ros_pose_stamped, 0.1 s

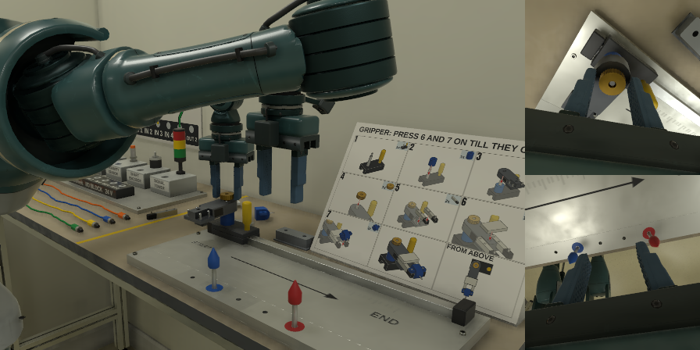R 358 -269 181, -1 0 -100, 3 -100 0, 55. L 491 10 98, -1 0 -100, 41 -91 -1, 39. Base. Camera -199 -776 388, 69 68 -23, 70 -71 0
right_pose: {position: {x: 0.3577, y: -0.2685, z: 0.1815}, orientation: {x: -1.000, y: -0.013, z: 0.004, w: 0.000}}
right_gripper: {position: 0.0546}
left_pose: {position: {x: 0.4905, y: 0.0105, z: 0.0977}, orientation: {x: -0.977, y: -0.211, z: 0.002, w: 0.002}}
left_gripper: {position: 0.0394}
base: {forward: 0.0000, left: 0.0000, turn_left: 0.000}

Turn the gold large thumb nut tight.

right_pose: {position: {x: 0.3577, y: -0.2683, z: 0.1817}, orientation: {x: -1.000, y: -0.013, z: 0.004, w: 0.000}}
left_pose: {position: {x: 0.4905, y: 0.0107, z: 0.0975}, orientation: {x: -0.889, y: -0.457, z: -0.001, w: 0.001}}
base: {forward: -0.0002, left: -0.0001, turn_left: 0.000}
